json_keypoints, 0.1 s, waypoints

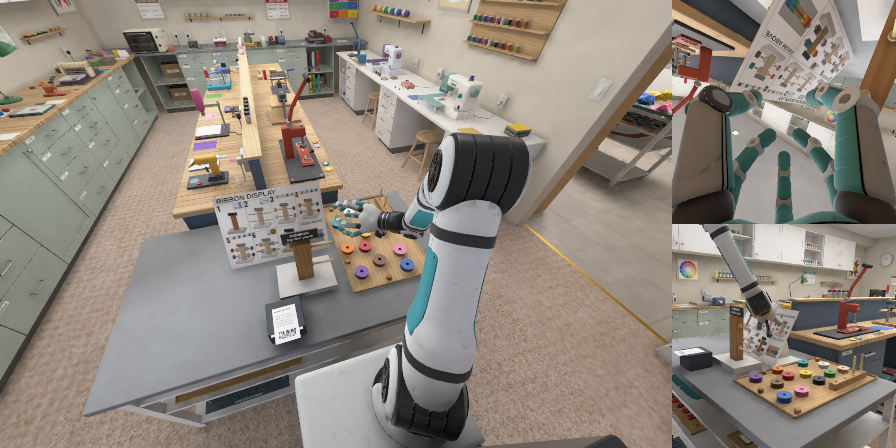R 607 -28 266, 68 68 -27, -44 68 59, 61, tips 0 -53 147, 50 -17 147, 11 15 147, -26 36 147, -17 -5 146. Base. Camera 20 163 844, 67 -20 -71, -28 -96 0
{"arm": {"points": [524.7, -109.0, 298.3, 624.5, -55.1, 241.9, 588.9, -0.1, 290.2], "thumb": [0.0, -53.1, 146.9], "index": [50.3, -16.6, 146.6], "middle": [10.9, 14.9, 146.9], "ring": [-26.1, 36.1, 146.8], "little": [-17.2, -5.4, 146.4]}, "base": [0.0, 0.0, 0.000]}

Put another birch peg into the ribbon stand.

{"arm": {"points": [541.3, -114.7, 294.9, 647.8, -65.9, 246.8, 620.5, -16.5, 305.1], "thumb": [0.0, -53.4, 147.1], "index": [50.6, -16.6, 146.6], "middle": [11.1, 14.8, 146.9], "ring": [-25.9, 35.9, 146.7]}, "base": [0.5, 0.2, 0.000]}
